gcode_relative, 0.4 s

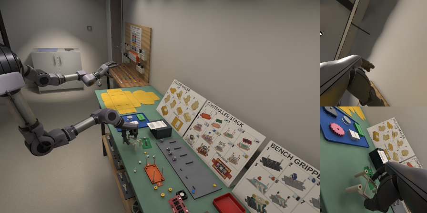R 516 -354 61, 6 -34 -94, 100 0 6, 30, tips 16 15 124, 23 75 125, 5 45 62, -12 43 55, -28 40 50. L 817 218 288, 97 4 -23, -23 26 -94, 96, tips 15 12 123, 26 -105 124, 5 -106 125, -16 -106 122, -40 -102 103. Base. Camera -76 -1029 727, 69 57 -44, 66 -75 7

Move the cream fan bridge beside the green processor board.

T1 G91 G1 X0.2 Y0.0 Z-10.7 A0.0 B0.0 C0.0 S14.4
